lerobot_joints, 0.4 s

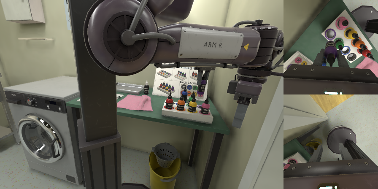R joints -37 -7 6 132 -17 -94 76, 264 -225 157, 0 0 -100, -93 -37 0, 49. L joints 13 -2 -23 92 13 -106 98, 484 81 184, -1 0 -100, -100 5 1, 37. Torso joints 926. Base. Camera -159 -389 343, 45 83 -32, 88 -46 4
{"right_j1.pos": -37.5, "right_j2.pos": -6.6, "right_j3.pos": 6.0, "right_j4.pos": 132.5, "right_j5.pos": -17.2, "right_j6.pos": -94.5, "right_j7.pos": 76.4, "right_grip.pos": 45, "left_j1.pos": 13.1, "left_j2.pos": -1.7, "left_j3.pos": -23.4, "left_j4.pos": 92.3, "left_j5.pos": 13.3, "left_j6.pos": -105.6, "left_j7.pos": 97.8, "left_grip.pos": 33, "t1.pos": 926.2, "forward.pos": 0.0, "left.pos": 0.0, "turn_left.pos": 0.0}

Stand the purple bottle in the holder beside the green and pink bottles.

{"right_j1.pos": -37.5, "right_j2.pos": -6.5, "right_j3.pos": 6.0, "right_j4.pos": 132.5, "right_j5.pos": -17.2, "right_j6.pos": -94.5, "right_j7.pos": 76.4, "right_grip.pos": 45, "left_j1.pos": 12.7, "left_j2.pos": -4.6, "left_j3.pos": -25.2, "left_j4.pos": 81.7, "left_j5.pos": 14.3, "left_j6.pos": -95.3, "left_j7.pos": 98.6, "left_grip.pos": 29, "t1.pos": 926.2, "forward.pos": 0.0, "left.pos": 0.0, "turn_left.pos": 0.0}
